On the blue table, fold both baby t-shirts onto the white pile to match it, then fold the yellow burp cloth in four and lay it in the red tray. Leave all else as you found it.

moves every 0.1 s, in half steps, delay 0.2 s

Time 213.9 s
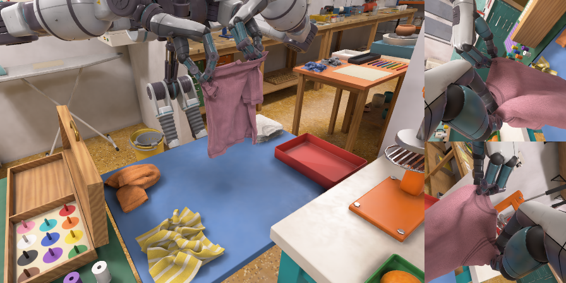C530 R494547415525589463596471494000t518554651i525571655m506563652e347516470 L529540439532583454573509567000t521450651i525429654m506433653e594549557

R501504478 L502506480
hold
hold
R499498502
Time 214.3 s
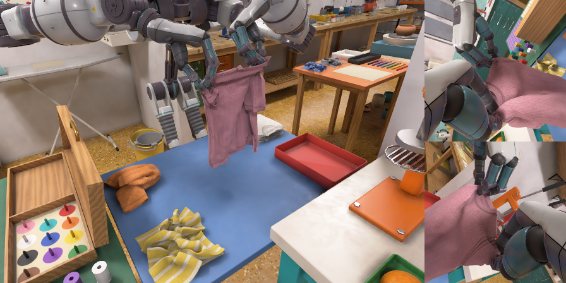C530 R494548407526588461595470495000t518554651i525571655m506563652e349517468 L529541430532582453574509567000t521450651i525429654m506433653e590549553

hold
hold
hold
hold
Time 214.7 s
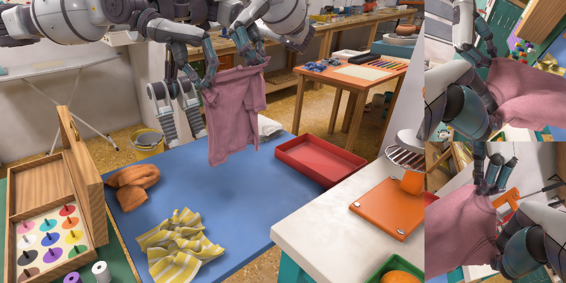C530 R494548407526588461595470495000t518554651i525571655m506563652e349517468 L530541431532582453574510567000t521450651i525429654m506433653e591550553

hold
hold
hold
hold
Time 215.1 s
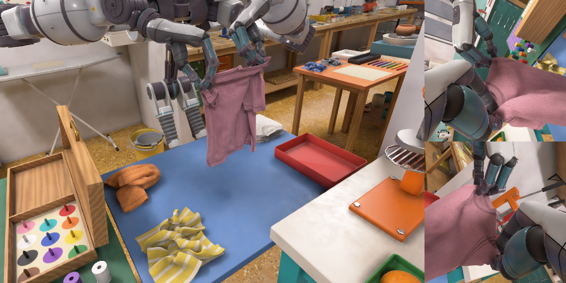C530 R494548407526588461595470495000t518554651i525571655m506563652e349517468 L530541431532582453574509567000t521450651i525429654m506433653e591550553

hold
hold
hold
hold
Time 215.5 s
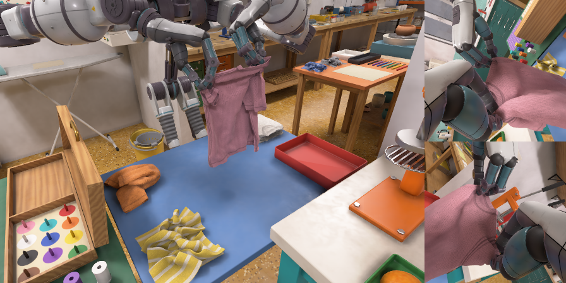C530 R494548407526588461595470495000t518554651i525571655m506563652e349517468 L530541431532582453574509567000t521450651i525429654m506433653e591550554

hold
hold
hold
hold
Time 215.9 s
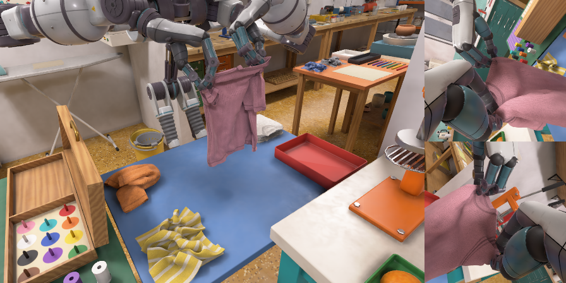C530 R494548407526588461595470495000t518554651i525571655m506563652e349517468 L530541431532582453574510567000t521450651i525429654m506433653e591550554

hold
hold
hold
hold
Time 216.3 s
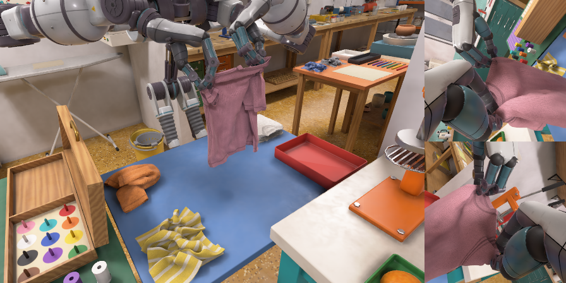C530 R494548407526588461595470495000t518554651i525571655m506563652e349517468 L530541431532582453574509567000t521450651i525429654m506433653e591550554

hold
hold
R520500482502502501500 L521502481
R539502462503504500500e543494474 L540504460
R550506454504504498500e550490471 L549508451
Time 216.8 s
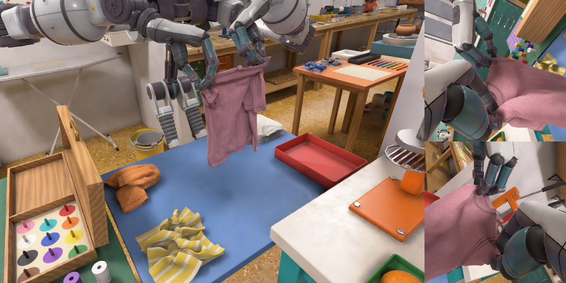C530 R494548406526588461595470495000t518554651i525571655m506563652e349517468 L530541430532582453574509567000t521450651i525429654m506433653e591550554

R546508456506506499500 L546512456499500502500
R534510465504508501500 L536512467
R525510476503508500500 L523514477
R511522488502508497500 L511526491
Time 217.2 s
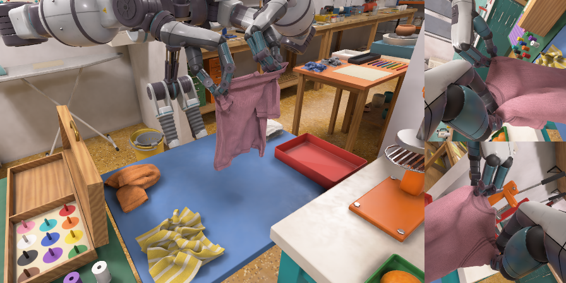C530 R504550397525590463595470490000t518554651i525571655m506563652e359516463 L540543421532582453574510567000t521450651i525429654m506433653e590549552

R501536498502508497500 L503542500
R495552507502508497500 L495556507497500498500
R493560510502508497500 L492562511495500497500e507536525
R487562518 L489562519495500497500
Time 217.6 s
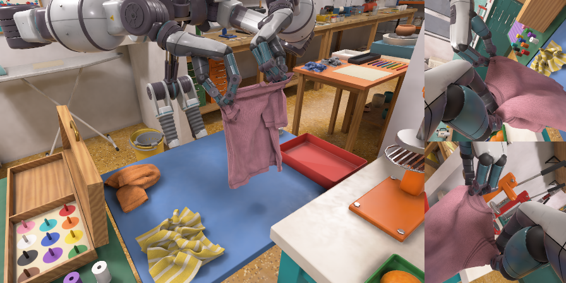C530 R506556395524590464594469484000t518554651i525571655m506563652e363517461 L542550419532582452574510567000t521450651i525429654m506433653e589552553

R483554525503504500500 L483556527
R477550533504504501500 L475554536497502498500
R474548540504504501500 L473552542498502496500
R470550545503504500500e463510521 L469550547498502496500
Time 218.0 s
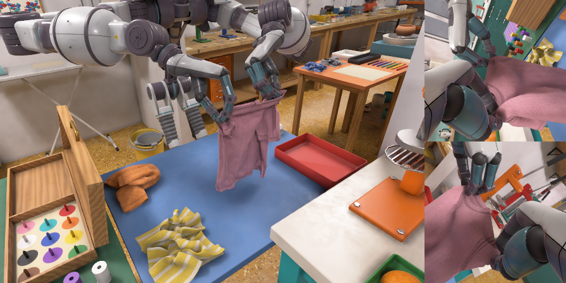C530 R503568400523591465593468479000t518554651i525571655m506563652e359522462 L539563423533580450574511566000t521450651i525429654m506433653e591560558

R467548550503504500500 L466548552497500498500
R463548552504504501500 L464550555495500497500
R462548557506504502500 L461552558498502496500
R462546557506504502500 L460548557498502496500
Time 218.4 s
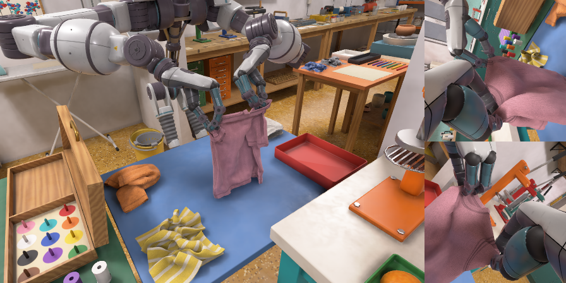C530 R498577408523591466592469476000t518554651i525571655m506563652e352524467 L533572432535578448575510565000t521450651i525429654m506433653e592569566

R462546554504506501500 L462548557498500496500
R466550552504506501500 L464552555498500496500
R467550550504504501500 L465554553496502495500
R469552547504504501500 L467554550496502495500
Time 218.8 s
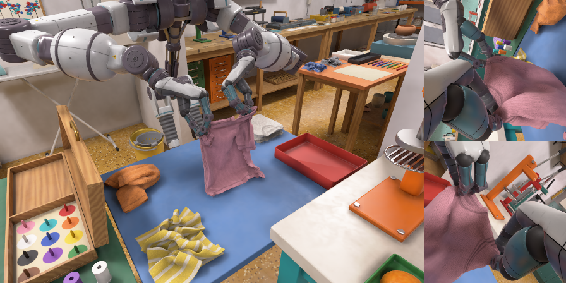C530 R488589422521593469591470471000t518554651i525571655m506563652e343528472 L524584446537575445576510564000t521450651i525429654m506433653e592578574

R470552545506504502500 L468554549496502495500
R469552544506504502500 L468554546496502495500
R470550545504504501500 L468554546496502495500
R472550544504506501500 L469554547495502494500e490536539
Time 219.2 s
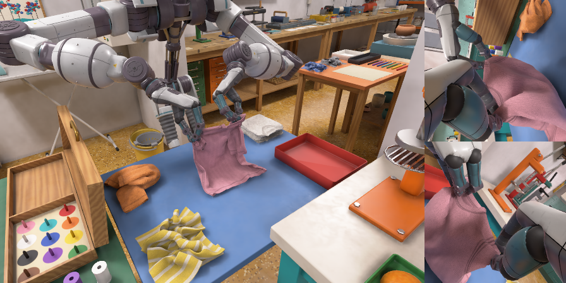C530 R482600432519594471590472467000t518554651i525571655m506563652e337530477 L517596456539572442577509563000t521450651i525429654m506433653e590587582

R471548541504506501500 L469554547495502494500
R473546542504504501500 L470552545496502495500
R473544542503504502500 L470548542496502495500
R473544542504504501500 L470546542496500495500
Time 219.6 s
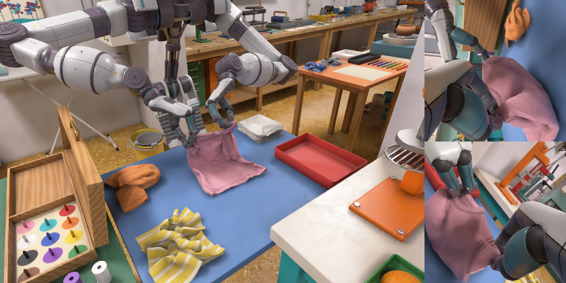C530 R475610441518595473589473463000t518554651i525571655m506563652e333532481 L510607466540568439579508561000t521450651i525429654m506433653e588596591

R472542539504504501500 L472546544496500495500
R472538539 L472542544495502494500
R473536538502502501500 L473540542495502494500
R476536537 L474538540497502493500
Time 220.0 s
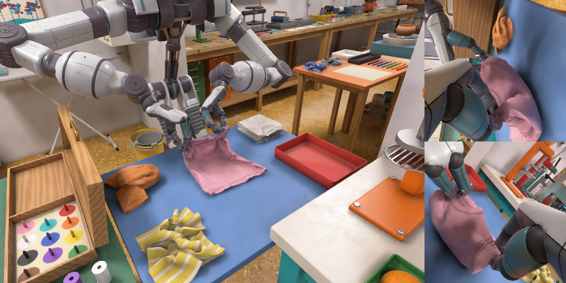C530 R469619450517596476588474460000t518554651i525571655m506563652e329533485 L504616475542565437579507561000t521450651i525429654m506433653e583604599

R476532537 L475534539497502493500
R476530534 L473532538496502492500e488518531
R477528533 L475532536497502493500e489516529
R480526532 L477528533496502495500e488518528
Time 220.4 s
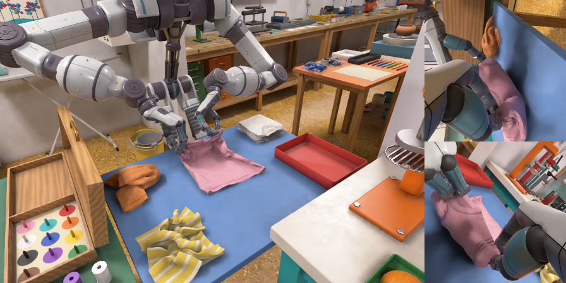C530 R464626458516596476588475459000t518554651i525571655m506563652e326534488 L499624484544561434581505559000t521450651i525429654m506433653e580610607

R483524527 L481524531498502496500e488518528
R490514515 L489514519500502497500
L497504505
hold
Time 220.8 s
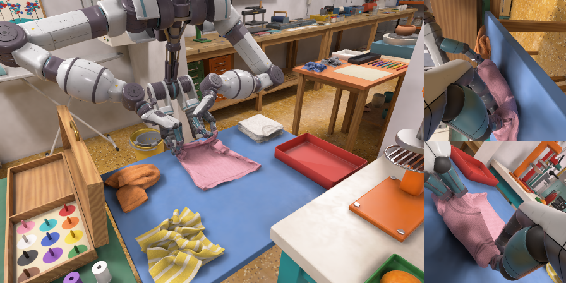C530 R460632465516596476588475459000t518554651i525571655m506563652e324534490 L494630490545558432582503558000t521450651i525429654m506433653e577613613

hold
R500500500
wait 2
Rt507524489i503477490m500495497 Lt504474489i504520492m501507497
Rt505510496i503487495m500501500 Lt502488496i504511496m500502499
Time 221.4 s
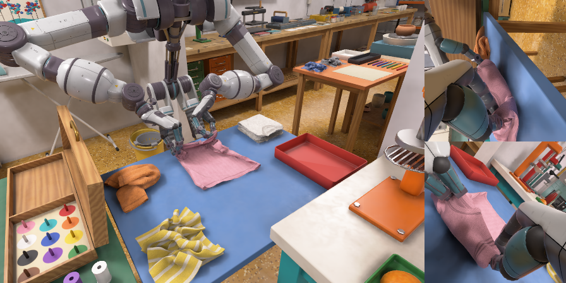C530 R460632465516596476588475459000t518554651i525571655m506563652e324534491 L494630490545558432582503557000t521450651i525429654m506433653e577613614

Rt504495501i503497499m500506502 Lt500501501i504503500m500498501
Rt504492502i503500499m500507502 Lt499504501i501501500m500497501
Rt503491502i503500499m500507502 Lt498504501i501501500m500497501
Rt503493502 Lt499504501m500497501
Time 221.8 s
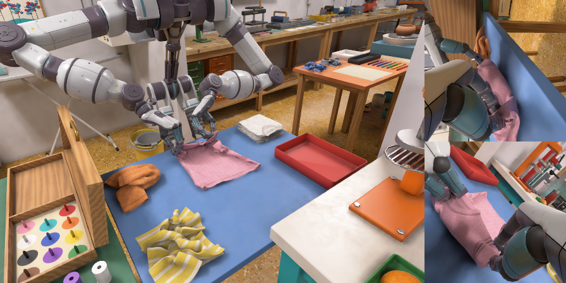C530 R460632465516596476588475459000t519551651i528570655m506566653e324534491 L494630490545558432582503557001t522452652i530429655m506431654e577613614

Rt501495501i502502501m500503501 Lt499505501i500498500m500497501
Rt500499500i500502500m500501500 Lt500502500i500499500m500499500
Rt499498500i499504500m500503500 Lt500503500i500496500m500497500
Li500497500
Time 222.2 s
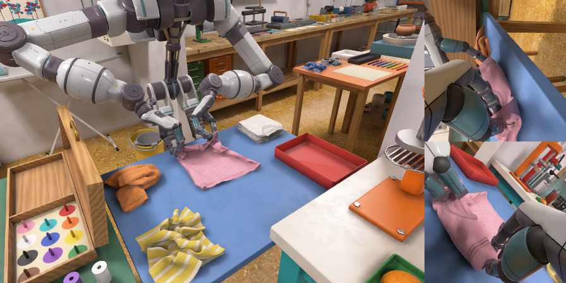C530 R460632465516596476588475459008t522543654i531572655m506572655e324534491 L494630490545558432582503557008t521457654i530429655m506428655e577613614

hold
Lt501500500
Rt500498500i500502500m500502500 Lt500502500i500498500m500498500
Lt500502500
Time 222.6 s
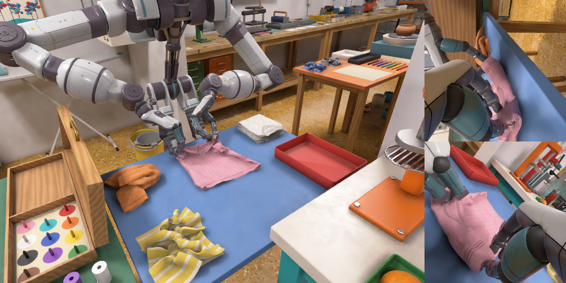C530 R460632465516596476588475459012t521542654i530575654m506575655e324534491 L494630490545558432582503557013t521459653i530425655m506425655e577613614

hold
hold
Rt500497500i500502500m500503500 Lt500502500i500497500m500497500
hold
Rm500502500 Li500498500
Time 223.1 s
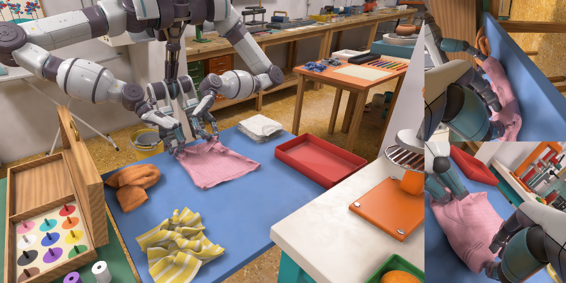C530 R460632465516596476588475459016t521540654i530577654m506577655e324534491 L494630490545558432582503557017t521461653i530424655m506424655e577613614

Rt500500499 Li500501500m500501500
Rt500498500i500503500m500502500 Lt500503500i500498500m500498500
hold
hold
Lt501500500i499500500m500500499
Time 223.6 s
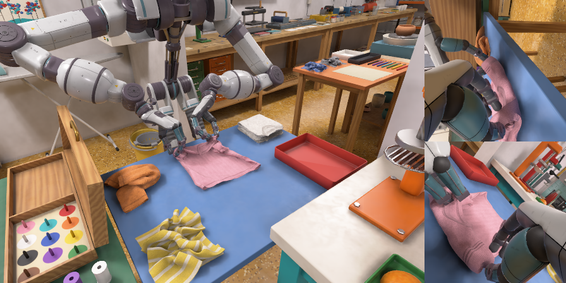C530 R460632465516596476588475459022t521537653i530580654m506580655e324534491 L494630490545558432582503557022t521464653i530421655m506421655e577613614

Rt500497500i500502500m500502500 Lt501502500i500498500m500498500
hold
Rm500502500
Rt501500500m500501500
Rt500498500i500502500m500503500 Lt500503500i500497500m500497500
Rm500502500
Ri500502500
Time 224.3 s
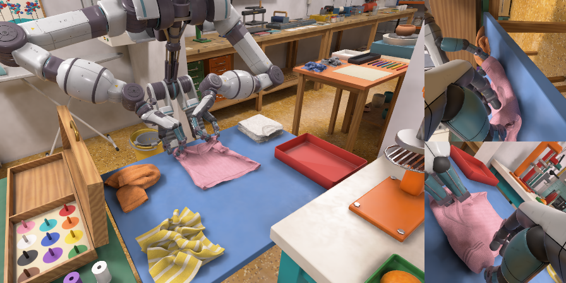C530 R460632465516596476588475459029t521533653i530583654m506583655e324534491 L494630490545558432582503557029t521467653i530418655m506418655e577613614

hold
hold
R498490503 L494494508
R495478507 L488486516
R496468509 L484480523
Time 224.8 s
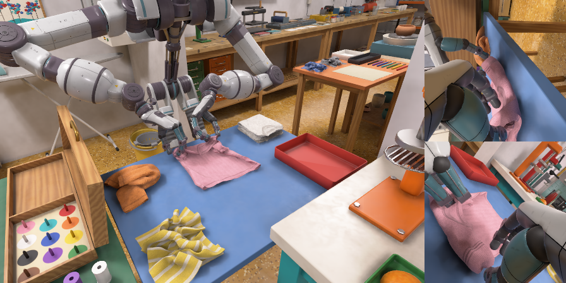C530 R460632465516596476588475459033t521531653i530585654m506585655e324534491 L494630490545558432582503557034t521469653i530415655m506415655e577613614

R495464511 L483480525
R494468508 L484480523
R495474507 L487484518
R498486503 L493492510
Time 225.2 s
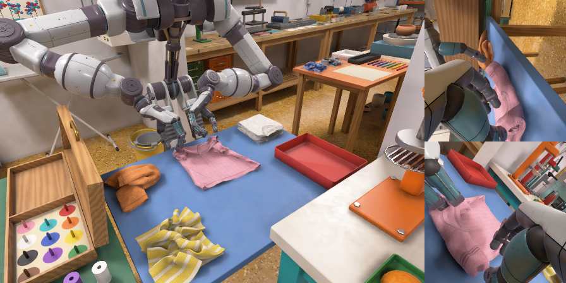C530 R459626467516596476588475459033t521531653i530585654m506585655e322531493 L491626495545558432582503557034t521469653i530415655m506415655e575614615

L498498503
hold
hold
R503494495499494502500 L506492495502502501500
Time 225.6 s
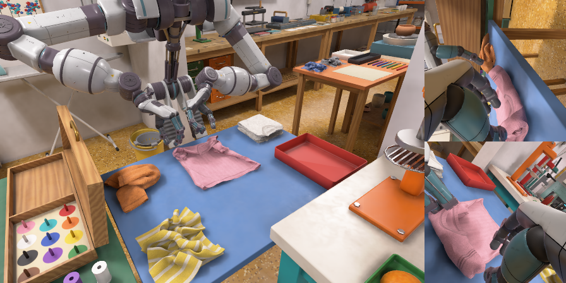C530 R458622467516596476588475459033t521531653i530585654m506585655e320529494 L489624497545558432582503557034t521469653i530415655m506415655e574615615

R504488491499488504500 L511482491506502502500
R506482487501484506500 L515476486510504502500
R508482486501480506500 L516474484514504505500
R510482483501478506500 L518472481517504504500
